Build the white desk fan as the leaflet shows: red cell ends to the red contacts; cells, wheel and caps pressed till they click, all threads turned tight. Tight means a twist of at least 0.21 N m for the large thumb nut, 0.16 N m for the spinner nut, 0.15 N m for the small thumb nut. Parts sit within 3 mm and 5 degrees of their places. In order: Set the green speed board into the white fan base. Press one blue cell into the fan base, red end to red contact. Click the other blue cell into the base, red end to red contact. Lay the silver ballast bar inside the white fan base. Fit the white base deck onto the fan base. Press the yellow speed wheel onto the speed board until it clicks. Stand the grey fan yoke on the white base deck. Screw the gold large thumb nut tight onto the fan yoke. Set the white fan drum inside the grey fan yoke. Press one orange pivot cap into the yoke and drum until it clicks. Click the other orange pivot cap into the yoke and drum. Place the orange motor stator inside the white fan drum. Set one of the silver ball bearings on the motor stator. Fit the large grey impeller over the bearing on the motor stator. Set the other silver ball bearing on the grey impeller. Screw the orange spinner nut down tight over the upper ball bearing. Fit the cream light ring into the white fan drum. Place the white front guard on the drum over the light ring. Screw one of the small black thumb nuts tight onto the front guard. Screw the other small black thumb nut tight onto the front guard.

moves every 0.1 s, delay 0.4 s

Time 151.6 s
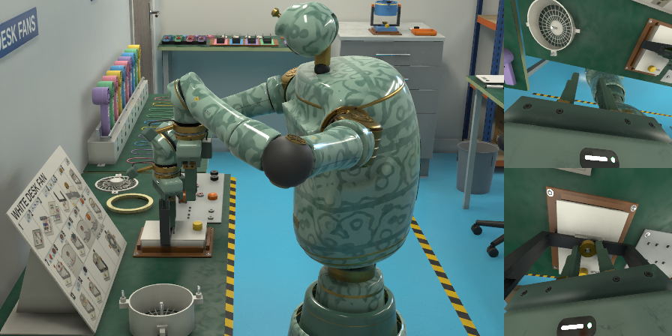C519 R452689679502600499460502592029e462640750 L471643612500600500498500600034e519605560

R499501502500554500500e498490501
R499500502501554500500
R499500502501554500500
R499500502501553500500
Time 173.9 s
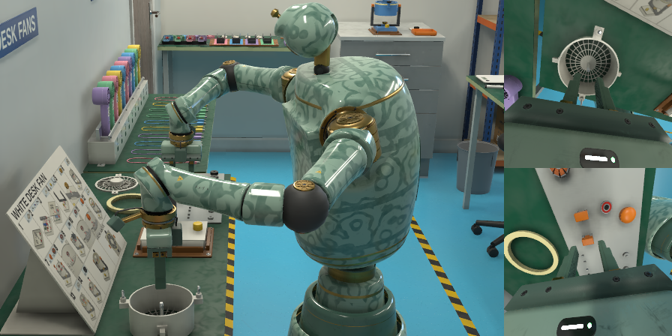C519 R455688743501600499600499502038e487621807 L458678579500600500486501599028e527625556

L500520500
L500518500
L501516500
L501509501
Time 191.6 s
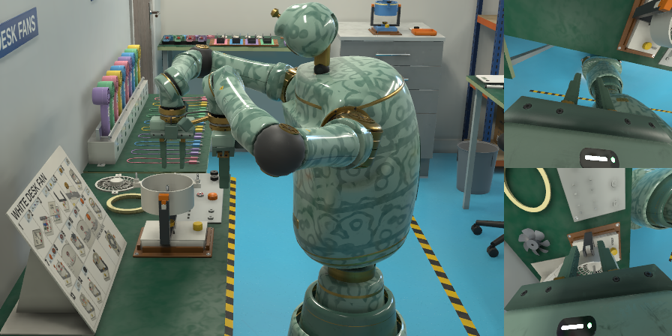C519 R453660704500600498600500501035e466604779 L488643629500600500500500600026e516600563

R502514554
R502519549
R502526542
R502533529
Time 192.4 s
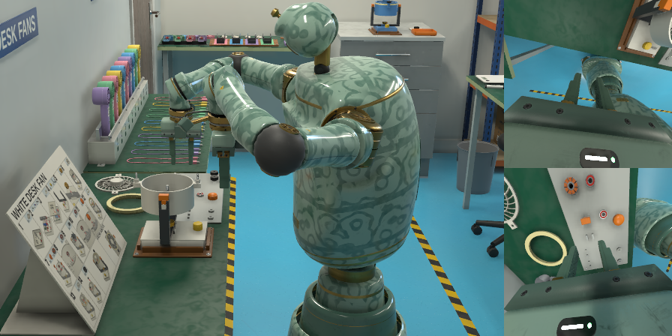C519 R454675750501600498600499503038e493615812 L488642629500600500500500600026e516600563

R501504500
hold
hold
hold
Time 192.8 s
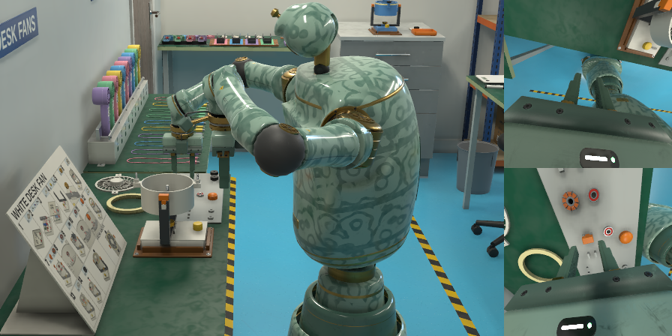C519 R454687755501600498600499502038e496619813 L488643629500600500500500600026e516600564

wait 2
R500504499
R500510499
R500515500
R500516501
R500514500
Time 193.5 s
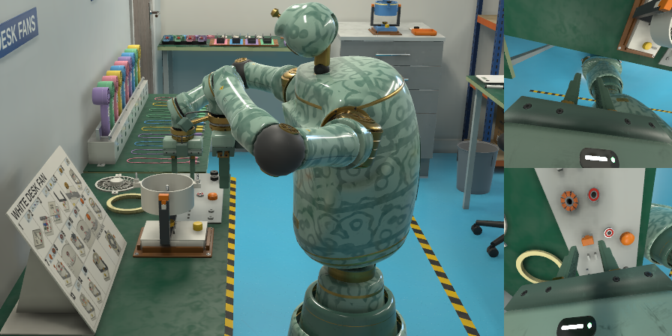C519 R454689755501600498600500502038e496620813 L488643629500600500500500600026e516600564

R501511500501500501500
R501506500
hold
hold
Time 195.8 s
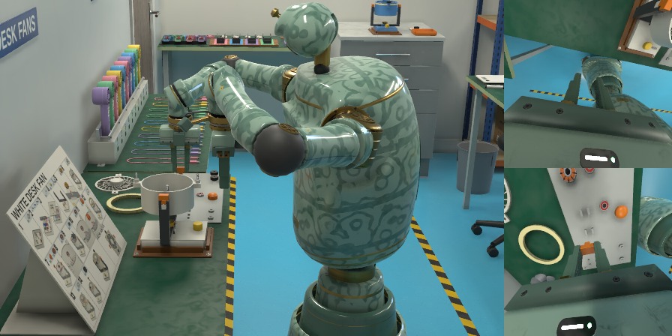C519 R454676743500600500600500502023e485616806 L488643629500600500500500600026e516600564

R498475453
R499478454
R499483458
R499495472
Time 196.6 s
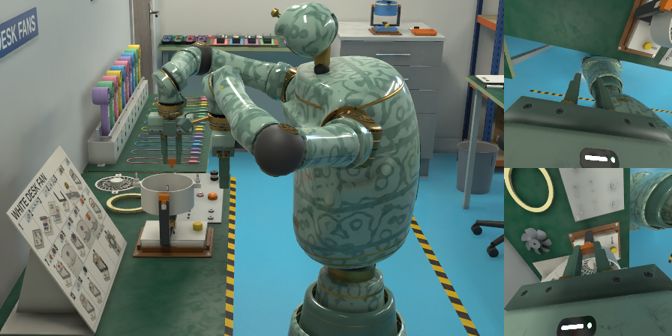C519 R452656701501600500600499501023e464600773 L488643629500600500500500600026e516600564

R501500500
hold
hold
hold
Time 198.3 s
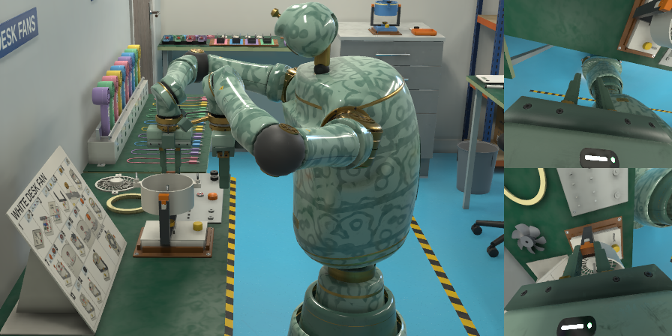C519 R452664698501600500600499501023e462605770 L488643629500600500500500600026e516600564

R500503501
R500504501
R500507501
R500509500
R500510500
R501511501
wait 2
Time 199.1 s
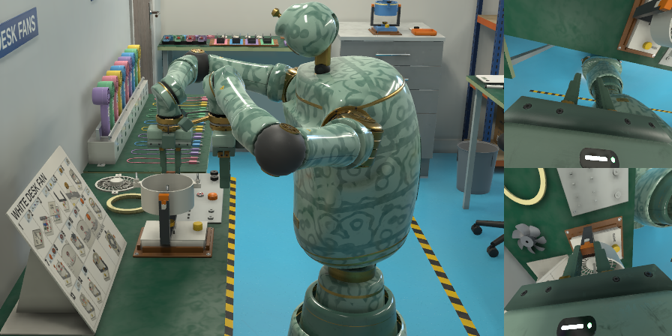C519 R452664698501600499600499501023e462605770 L488642629500600500500500600026e516600564

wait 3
R501506501
R501501501501500499510
R501500501501500499509
R500499500500500500500
R501498500
hold
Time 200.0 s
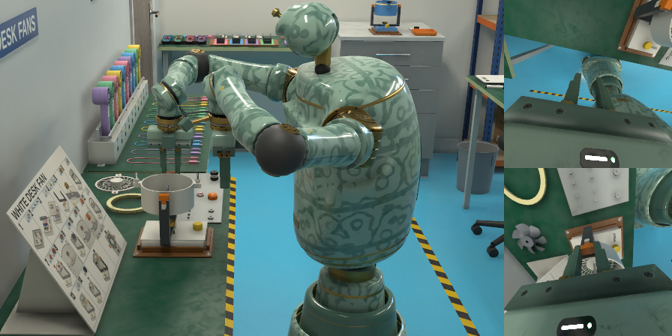C519 R452664698501600499600499501023e462606770 L488643629500600500500500600026e516600564

hold
hold
R500492500
R500485502500499500500
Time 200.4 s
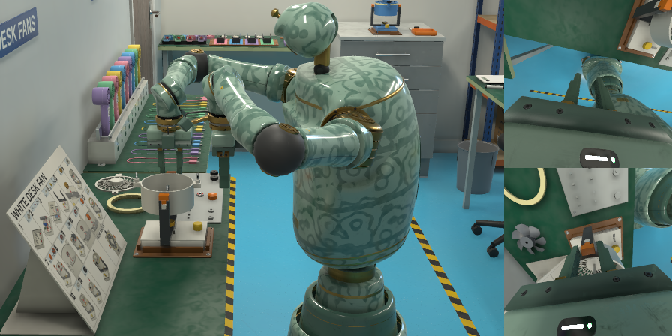C519 R452664698501600500600499501032e462605769 L488642629500600500500500600026e516600564

R501481512500496500500
R501483524500493500503
R500498535500490500500
R499515542500488500503
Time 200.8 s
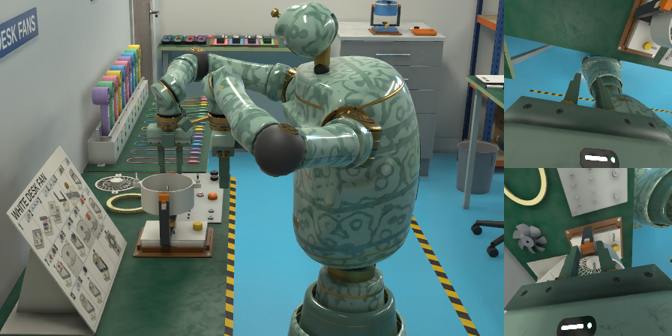C519 R452662698501600500600499501032e462604770 L488643629500600500500500600026e516600564

R499523546500487500500
R500523547500486500500
R500523547500486500500
R500523546500487500504
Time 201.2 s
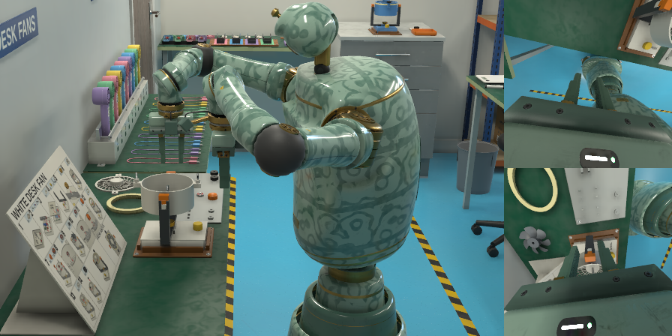C519 R452659709501600500599499513036e466603778 L488642629500600500500500600026e516600564

R500524547501487500500
R500523547501486500500
R500523546500486500500
R500523546500487500503
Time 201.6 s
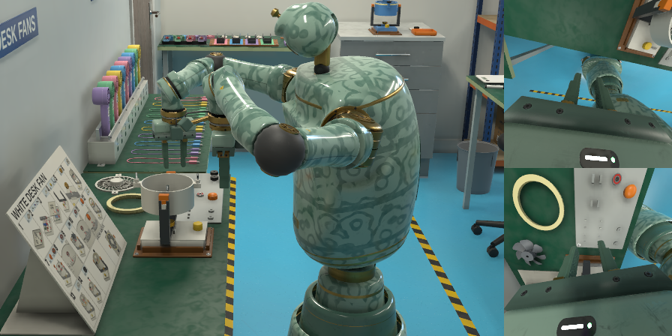C519 R451669729500600499595500533040e475612795 L488642629500600500500500600026e516600563

R500523546500487500500
R500523546500486500500
R500522544500487500500
R500519540500488500500
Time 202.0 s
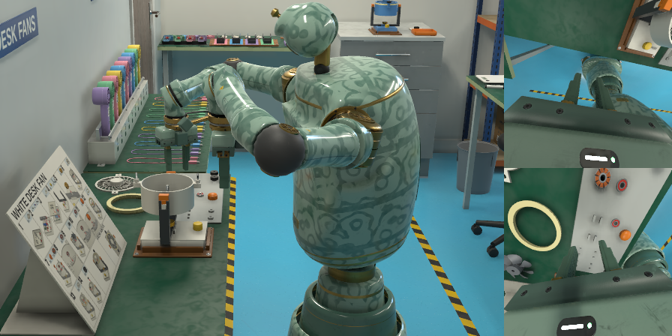C519 R451677746500600499587500549040e488619808 L488643629500600500500500600026e516600563

R500514529500491500500
R500509518501494500500
R500504508
hold
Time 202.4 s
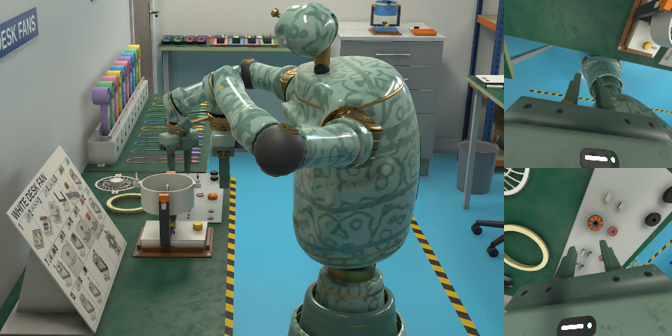C519 R450687765500600498577501564043e501621816 L488643629500600500500500600026e516600564

hold
R501499500
hold
hold
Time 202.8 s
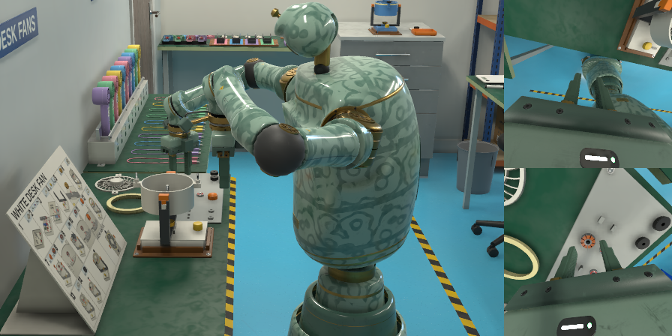C519 R450692774501600499570500571043e505621818 L488643629500600500500500600026e516600564

hold
R500504500
R500509500499500501500
R500513500
R501515500
R501514499
R500511500
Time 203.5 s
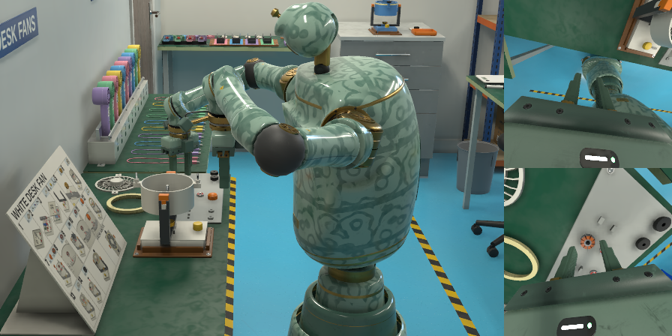C519 R450693774500600499570501571043e505621818 L488643629500600500500500600026e516600564

R500506500
hold
hold
R501499500500499500460
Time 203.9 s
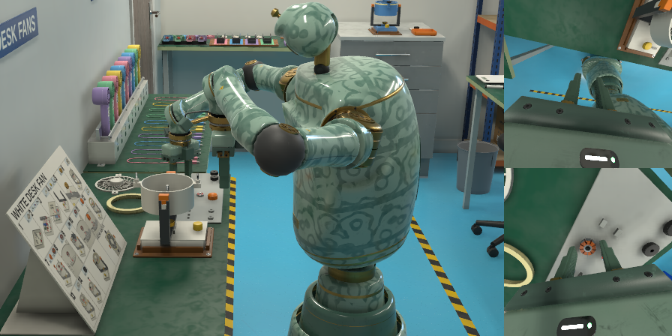C519 R450699774500600498570501571043e505622818 L488643629500600500500500600026e516600564

R500499500500499500460
R500499500500500500460
hold
hold
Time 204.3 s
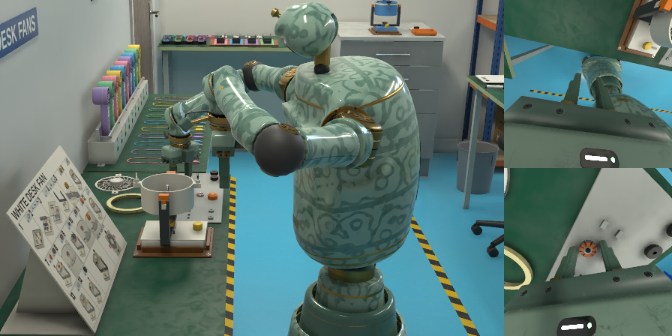C519 R450700774500600498570501571043e504623818 L488643629500600500500500600026e516600564

hold
R501494500
R501488500
R500477500
R500467499
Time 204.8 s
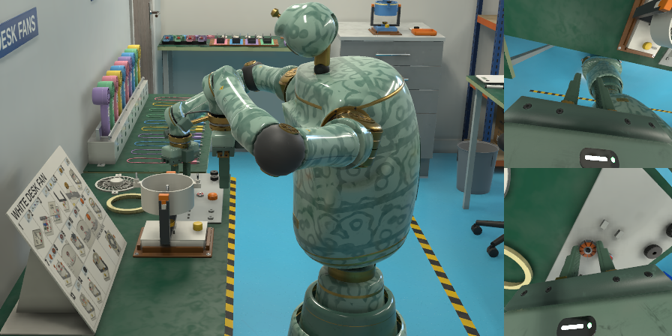C519 R450700774500600498570501572031e504623818 L488643629500600500500500600026e516600564

R501461493
R501460485500499499500
R500467471500497499500
R500474459500497500500
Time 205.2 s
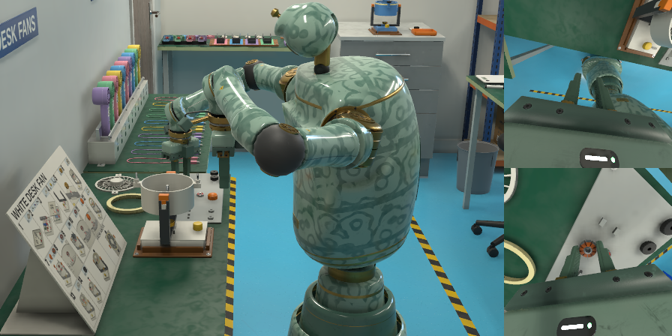C519 R450696774500600498570501572031e505621818 L488643629500600500500500600026e516600564

R500480452500496500500e468497483
R501482450500496500500
R501482449500496500500
R501483449500496500500
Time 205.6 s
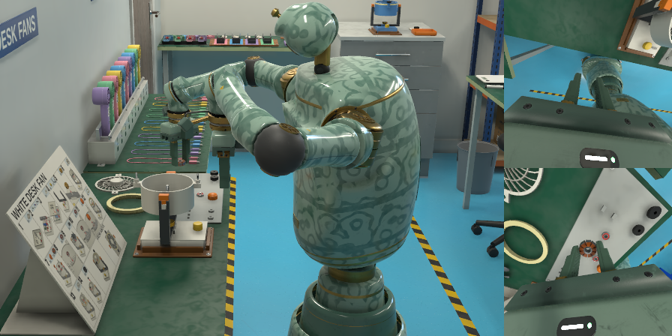C519 R450679768500600498568501573031e503619817 L488642629500600500500500600026e516600564

R500483449500496500500
R501483449500496500500
R501483450499496500500
R501483450499496500500
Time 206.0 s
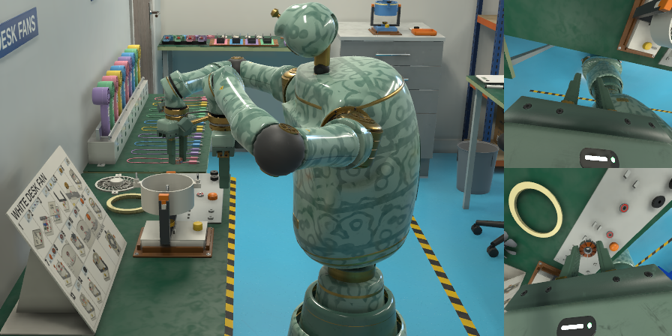C519 R451672750500600499565501576031e489618809 L488643629500600500500500600026e516600564

R501483450499496500500
R501483450500496500500
R502483449500496500500
R502483449499496500500
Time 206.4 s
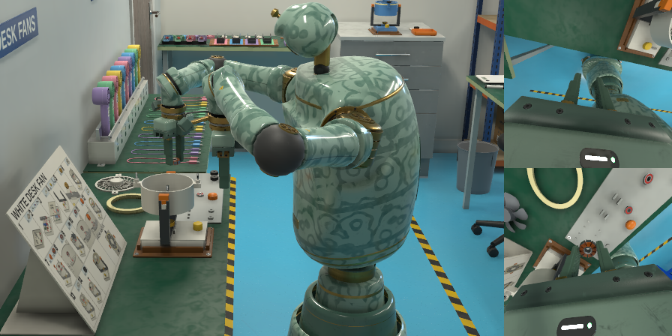C519 R451664726501600499560500580031e474614794 L488643629500600500500500600026e516600564

R501482449499496500500
R501485452499497500500
R501497457500497501500
R501509465500497501500
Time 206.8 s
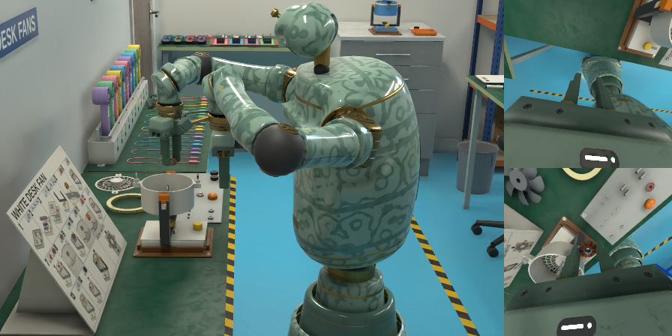C519 R451658707501600500556500583031e464608775 L488643629500600500500500600026e516600564

R500516480499498500500
R500517493
R500511500
hold
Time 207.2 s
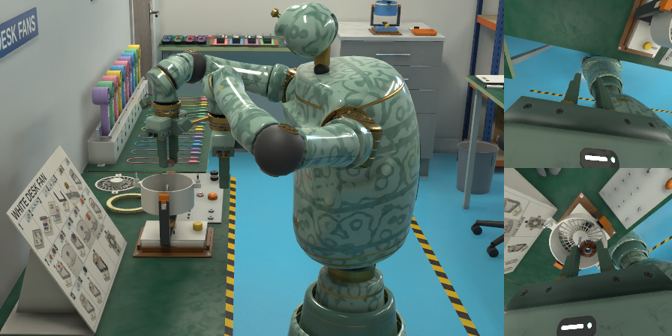C519 R452652684501600500551499586031e460603755 L488643629500600500500500600026e516600564

hold
hold
hold
hold
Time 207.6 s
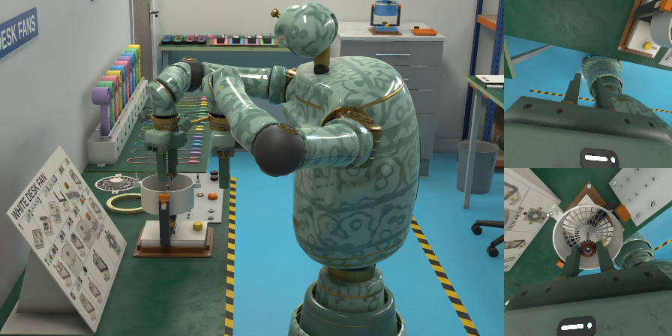C519 R452658678502600499549500587031e459608751 L488643629500600500500500600026e516600564

hold
R500504501
R500507501
R500509501
R500507500
R501506500
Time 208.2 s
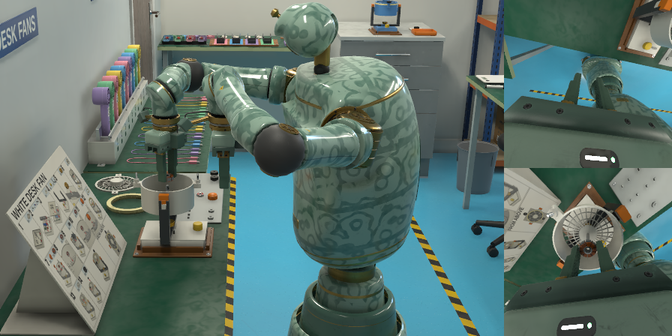C519 R452659678501600499549500587031e459608751 L488643629500600500500500600026e516600564

R501505500
R500504500
R500501500
hold
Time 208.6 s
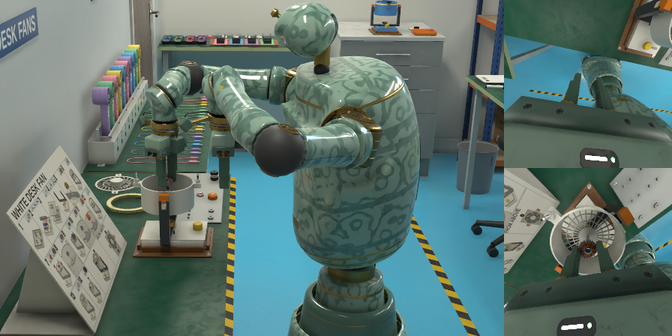C519 R452662679501600499549500587031e458610751 L488643629500600500500500600026e516600564

hold
R501504500
R501509500
R500513501
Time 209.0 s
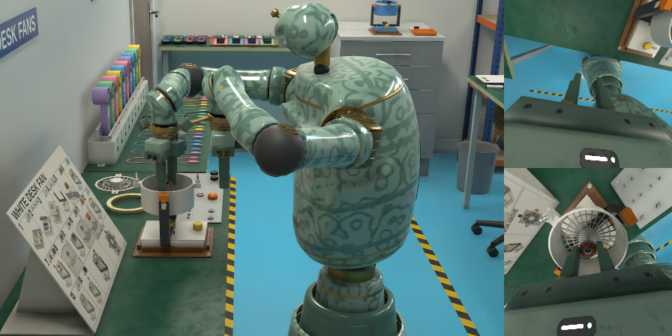C519 R452664679501600499549500587031e458612751 L488643629500600500500500600026e516600564

R500513501
R500514500
R501513500
R501512500
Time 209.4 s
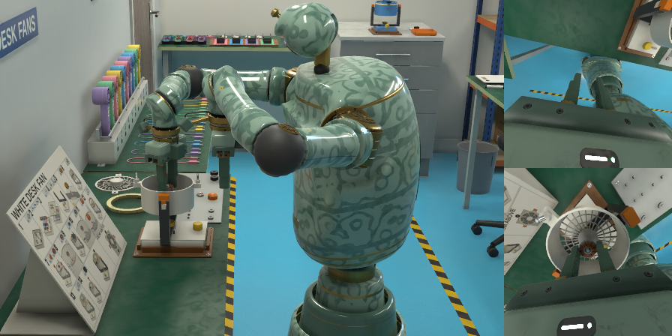C519 R452666679501600499549500587031e458613751 L488643629500600500500500600026e516600564

R500510501
R500507500
R500505500
hold
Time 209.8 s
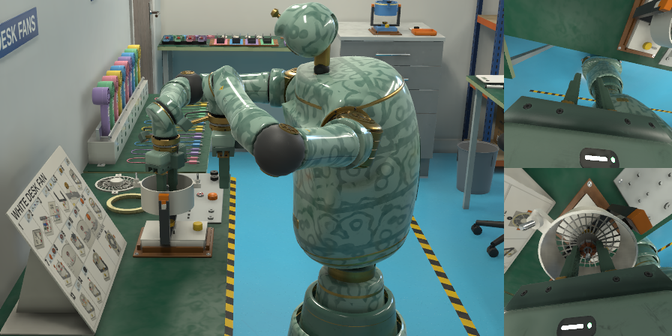C519 R452672679502600499549500587031e458617751 L488643629500600500500500600026e516600564

hold
R501502501501500500500
hold
R501502500501500500510
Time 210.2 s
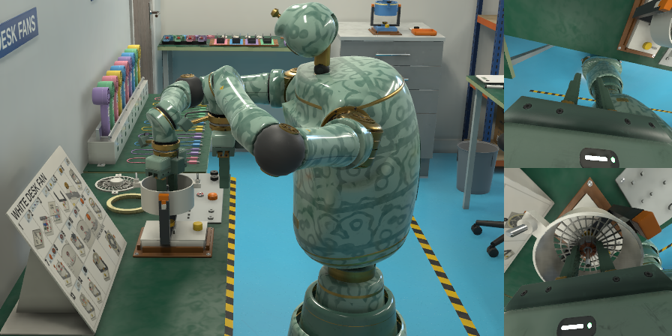C519 R452675679501600499549501587031e458619751 L488642629500600500500500600026e516600564

hold
R500500500
hold
hold
R500492500
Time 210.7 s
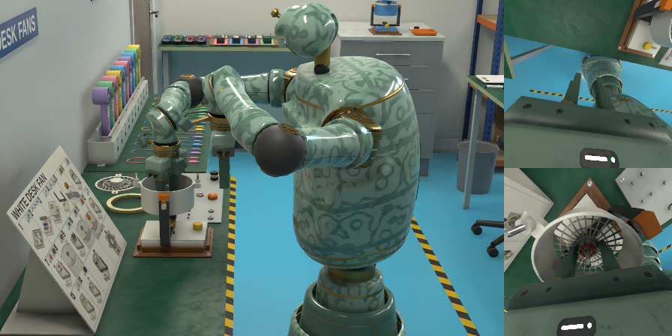C519 R452675679501600499549500587040e458620751 L488643629500600500500500600026e516600564

R500482500
R501470500
R501461501
R501457505
R502458512500499500500
R504472526499498500500
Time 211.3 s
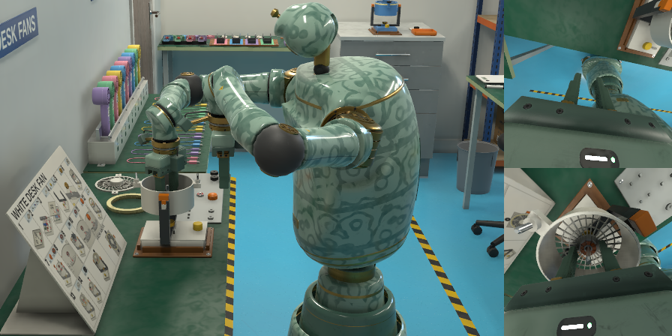C519 R452673679501600499549500587041e458617751 L488643629500600500500500600026e516600564

R505488540500497500497
R505505548500496500497
R505516550500496499500
R505521550501496499500e514523547
